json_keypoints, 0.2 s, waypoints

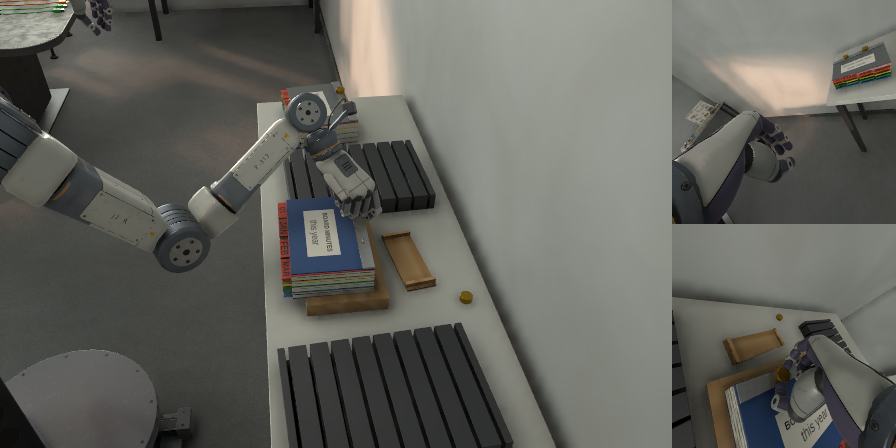R 555 -455 97, 0 -3 -100, 3 -100 3, 9, tips 18 29 107, 19 62 108, 6 44 63, -10 42 56, -22 41 51. L 499 291 283, 17 0 -98, -98 0 -17, 10, tips 15 -35 124, 21 -59 126, 4 -60 125, -12 -60 121, -28 -62 109. Base. Camera -105 -1003 818, 56 51 -65, 68 -74 0
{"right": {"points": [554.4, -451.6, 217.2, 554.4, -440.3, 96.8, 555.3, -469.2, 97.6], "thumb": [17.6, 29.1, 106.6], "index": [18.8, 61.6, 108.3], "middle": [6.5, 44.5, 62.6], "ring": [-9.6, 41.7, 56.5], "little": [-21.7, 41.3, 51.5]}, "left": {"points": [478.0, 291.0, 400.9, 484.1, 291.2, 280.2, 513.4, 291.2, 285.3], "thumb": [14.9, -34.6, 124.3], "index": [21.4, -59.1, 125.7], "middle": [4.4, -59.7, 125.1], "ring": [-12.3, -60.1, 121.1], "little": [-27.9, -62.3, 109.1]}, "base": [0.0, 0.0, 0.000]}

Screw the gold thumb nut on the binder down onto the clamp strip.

{"right": {"points": [555.8, -453.2, 216.7, 558.5, -447.8, 96.4, 548.9, -465.3, 97.1], "thumb": [18.5, 39.4, 102.1], "index": [20.6, 49.6, 101.8], "middle": [6.5, 44.5, 62.5], "ring": [-10.6, 42.6, 55.6], "little": [-21.6, 42.1, 50.6]}, "left": {"points": [478.5, 290.0, 401.0, 484.4, 290.4, 280.2, 514.1, 290.4, 285.5], "thumb": [15.0, -34.3, 124.3], "index": [21.4, -59.3, 125.8], "middle": [4.4, -59.8, 125.2], "ring": [-12.4, -60.4, 121.2], "little": [-28.3, -62.8, 109.3]}}
